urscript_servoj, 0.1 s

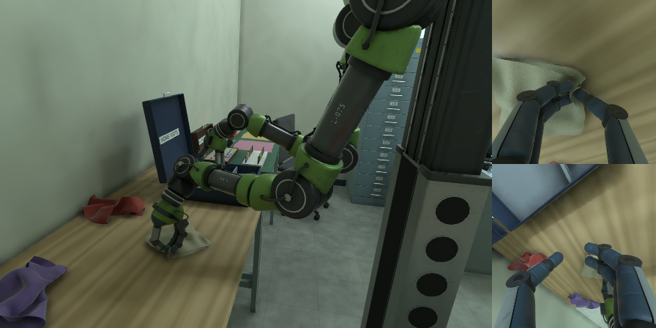R joints 1 -7 120 -11 -63 -151, 520 -227 984, 24 13 -96, -89 43 -16, 32, tips 0 -25 146, 12 24 147, -12 24 147. L joints -28 13 75 -39 -80 -95, 546 53 843, 4 -3 -100, 62 79 0, 0, tips 0 7 144, 12 -9 144, -12 -7 145. Torso joints 727. Base. Camera 209 767 1356, 16 -94 -31, -98 -18 5
servoj([0.0144, -0.1238, 2.0869, -0.1857, -1.0956, -2.6272]) # right
rq_move(191) # right
set_thumb([0.000, -0.025, 0.146]) # right
set_index([0.012, 0.024, 0.147]) # right
set_middle([-0.012, 0.024, 0.147]) # right
servoj([-0.4830, 0.2332, 1.3133, -0.6881, -1.3968, -1.6631]) # left
rq_move(255) # left
set_thumb([0.000, 0.007, 0.144]) # left
set_index([0.012, -0.009, 0.144]) # left
set_middle([-0.012, -0.007, 0.145]) # left
set_torso([0.727])
set_base([0.000, 0.000, 0.0000])

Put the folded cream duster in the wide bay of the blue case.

servoj([-0.0098, -0.0901, 2.0299, -0.1640, -1.0774, -2.6606]) # right
set_thumb([0.000, -0.025, 0.145]) # right
set_index([0.012, 0.024, 0.146]) # right
set_middle([-0.012, 0.023, 0.147]) # right
servoj([-0.4494, 0.2161, 1.3339, -0.6508, -1.2493, -1.8053]) # left
set_thumb([0.000, -0.020, 0.127]) # left
set_index([0.012, 0.007, 0.136]) # left
set_middle([-0.012, 0.014, 0.134]) # left
set_base([0.000, 0.000, 0.0001])
